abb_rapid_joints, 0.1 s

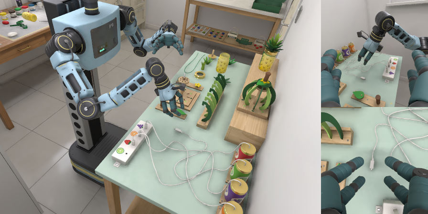R joints 43 21 -34 105 -150 101 -54, 567 -123 147, 49 9 -87, 8 -99 -6, 32, tips 18 -24 131, 19 24 131, -19 24 131, -19 -24 131. L joints 2 27 8 138 -87 65 -126, 408 95 299, 38 -92 -7, -92 -38 -6, 112, tips 19 66 131, 19 -66 131, -19 -66 131, -19 66 131. Torso joints 681. Base. Camera 783 -818 794, -29 69 -66, 89 44 7
T_ROB_R: MoveAbsJ [43.5,20.9,-33.8,105.1,-149.9,100.7,-53.6], vmax, fine, tool0;
T_ROB_R: g_MoveTo 31.5;
T_ROB_R: Set_thumb [18.3,-23.9,131.2];
T_ROB_R: Set_index [18.6,23.8,131.0];
T_ROB_R: Set_middle [-18.6,24.0,131.0];
T_ROB_R: Set_ring [-18.6,-24.1,131.1];
T_ROB_L: MoveAbsJ [2.0,27.4,8.1,138.2,-87.2,64.5,-126.3], vmax, fine, tool0;
T_ROB_L: g_MoveTo 111.7;
T_ROB_L: Set_thumb [18.6,66.1,131.0];
T_ROB_L: Set_index [18.6,-66.2,131.0];
T_ROB_L: Set_middle [-18.6,-66.2,131.0];
T_ROB_L: Set_ring [-18.6,66.2,131.0];
Set_torso [681.1];
Set_base [0.0,0.0,0.0];

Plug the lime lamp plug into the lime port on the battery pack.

T_ROB_R: MoveAbsJ [54.8,15.6,-41.1,83.5,-143.1,100.5,-52.4], vmax, fine, tool0;
T_ROB_R: Set_thumb [18.3,-24.0,131.2];
T_ROB_R: Set_index [18.6,23.9,130.9];
T_ROB_R: Set_middle [-18.6,23.8,130.9];
T_ROB_R: Set_ring [-18.6,-23.7,131.0];
T_ROB_L: MoveAbsJ [2.1,27.4,8.1,138.2,-87.1,64.6,-126.3], vmax, fine, tool0;
Set_base [0.0,0.1,0.0];
